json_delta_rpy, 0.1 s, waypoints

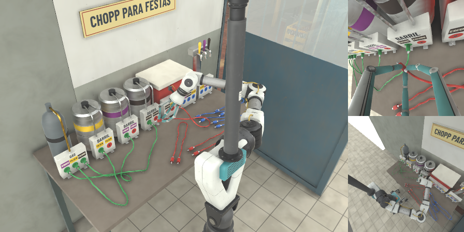R 618 -216 918, 31 43 -85, -49 -69 -53, 13, tips 0 -19 198, 8 3 198, -11 4 198. Base. Camera -387 685 1973, 56 -56 -61, -70 -71 1

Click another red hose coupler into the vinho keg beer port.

{"arm": {"position": {"x": -0.7, "y": 90.5, "z": -12.2}, "rotation": {"roll": 2.5, "pitch": -1.1, "yaw": -39.9}, "grip": 0.00, "thumb": {"thumb_x": 0.0, "thumb_y": 2.8, "thumb_z": -0.9}, "index": {"index_x": -11.8, "index_y": -2.0, "index_z": -3.9}, "middle": {"middle_x": 12.0, "middle_y": -5.0, "middle_z": -4.0}}, "base": {"forward": -0.3, "left": -0.1, "turn_left": 0.0}}
